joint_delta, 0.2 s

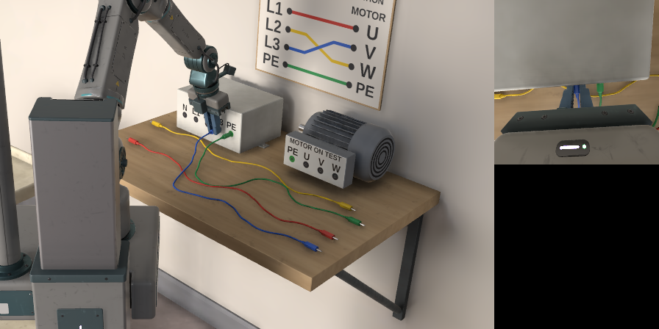R joints 8 39 -24 99 18 31 7, 582 -269 57, 19 -19 -96, -72 -69 -1, 11. Torso joints 509. Base. Camera -1280 -164 863, 89 -10 -44, -8 -100 5

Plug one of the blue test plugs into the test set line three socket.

R500499500503500498499513
